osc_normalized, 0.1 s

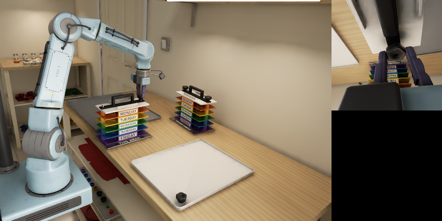R 499 59 197, 0 0 -100, -1 100 0, 31. Base. Camera -85 -870 546, 57 74 -36, 80 -59 6

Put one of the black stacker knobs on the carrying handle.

[0.000, 0.000, 0.000, 0.000, 0.000, 0.000, -0.29, 0.000, 0.000, 0.000]
